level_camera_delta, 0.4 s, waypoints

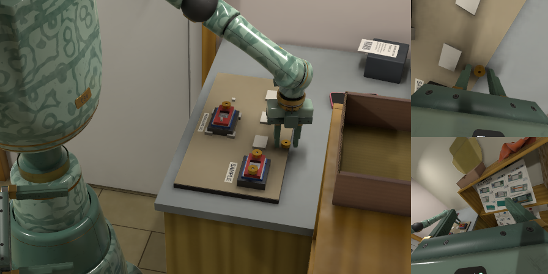R -205 687 659, 97 10 22, 17 37 -91, 110. L 214 1039 1309, 0 100 0, 100 0 2, 37. Base. Camera 1071, 0 62 79, 100 -1 0

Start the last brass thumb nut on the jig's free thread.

L500500501500500500497 B500500500
